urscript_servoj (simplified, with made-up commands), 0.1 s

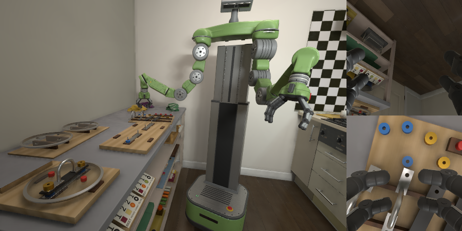R joints 69 6 22 88 108 137 -81, 167 -649 101, -26 -24 -94, -67 74 0, 30, tips 18 -23 131, 18 23 131, -18 23 131, -18 -23 131. L joints 25 -1 45 86 130 156 -16, 519 331 198, 31 -14 -94, 39 92 0, 96, tips 18 56 147, 18 -56 147, -18 -56 147, -18 56 147. Torso joints 764. Base. Camera 1255 269 344, -85 -49 -22, -50 86 3
right: servoj([1.2039, 0.1080, 0.3921, 1.5335, 1.8841, 2.3982, -1.4122])
right: rq_move(195)
right: set_thumb([0.018, -0.023, 0.131])
right: set_index([0.018, 0.023, 0.131])
right: set_middle([-0.018, 0.023, 0.131])
right: set_ring([-0.018, -0.023, 0.131])
left: servoj([0.4386, -0.0173, 0.7810, 1.5074, 2.2681, 2.7148, -0.2729])
left: rq_move(62)
left: set_thumb([0.018, 0.056, 0.147])
left: set_index([0.018, -0.056, 0.147])
left: set_middle([-0.018, -0.056, 0.147])
left: set_ring([-0.018, 0.056, 0.147])
set_torso([0.764])
set_base([0.000, 0.000, 0.0000])

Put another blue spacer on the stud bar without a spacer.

right: servoj([1.2795, 0.1748, 0.2975, 1.4722, 1.9806, 2.2623, -1.2707])
right: rq_move(196)
right: set_thumb([0.018, -0.022, 0.131])
right: set_ring([-0.018, -0.024, 0.130])
left: servoj([0.4379, -0.0161, 0.7799, 1.5067, 2.2676, 2.7136, -0.2720])
left: rq_move(60)
left: set_index([0.018, -0.057, 0.147])
left: set_middle([-0.018, -0.057, 0.147])
left: set_ring([-0.018, 0.057, 0.147])
set_base([0.000, 0.000, 0.0001])
